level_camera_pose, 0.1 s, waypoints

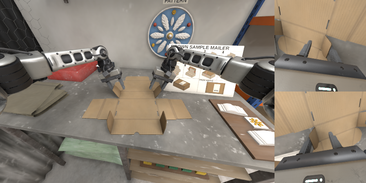R 111 315 444, -31 95 1, -95 -31 1, 56. L -113 315 446, 30 95 0, -95 30 0, 56. Base. Head 0 37. Camera 375, 0 60 80, 100 0 0
R528579361469595501405469501056 L472579361530595500405530500056 B500500500 E500500

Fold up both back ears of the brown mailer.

R521576361459591501409459501056 L478576361540591500409540500056 E499500
